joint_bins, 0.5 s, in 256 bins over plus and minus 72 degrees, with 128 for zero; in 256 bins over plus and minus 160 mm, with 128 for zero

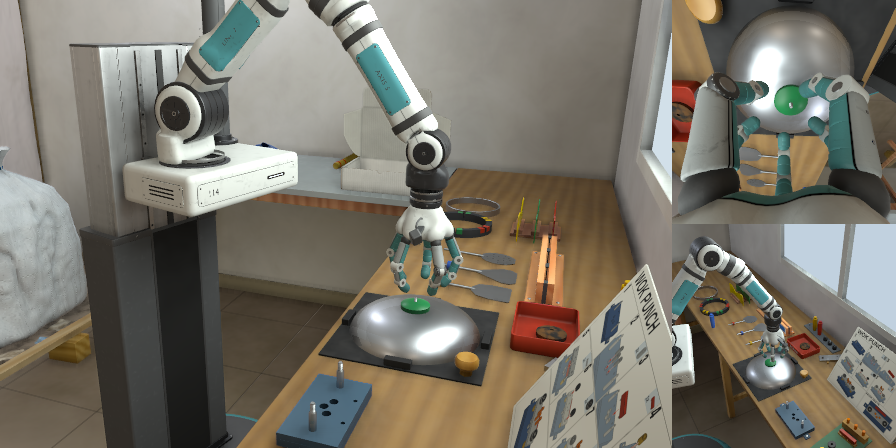R joints -15 34 112 0 34 -129, 532 130 118, 0 0 -100, -82 58 0, 67, tips 0 -41 146, 39 -13 146, 24 34 146, -24 33 146, -39 -13 146. Torso joints 711. Base. Camera 1032 -853 578, -55 78 -31, 81 58 1

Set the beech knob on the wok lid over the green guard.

141 145 98 128 141 88 108 128 128 128 128 128 128 128 128 128 128 128 128 128 128 128 128 128 128 128
